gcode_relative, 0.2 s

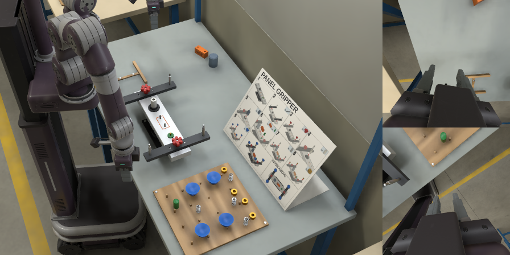R 211 -449 166, 1 0 -100, -10 -100 0, 33. L 331 385 139, -1 0 -100, 6 -100 0, 55. Base. Camera 321 -1416 1448, 7 66 -74, 100 -10 0

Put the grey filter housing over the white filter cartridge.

T2 G91 G1 X40.5 Y-22.3 Z-9.5 A0.3 B-0.3 C1.3 S55.0
